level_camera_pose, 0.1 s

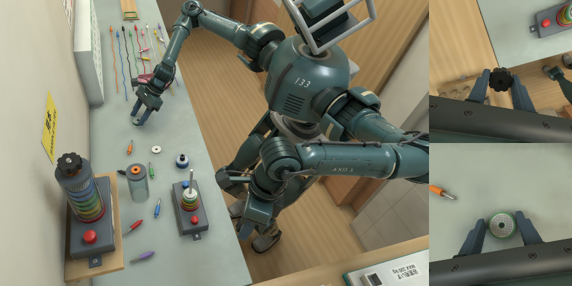R -230 834 853, -48 80 -37, -61 0 79, 51. L 121 599 296, -14 98 -14, 27 17 95, 35. Base. Camera 856, 7 74 66, 100 -9 0
R442708463452580463439500579051 L530650324486598486527517595035 B500500500

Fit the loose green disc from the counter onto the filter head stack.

R442710463452579463439500579051 L530650324486598486527517595000
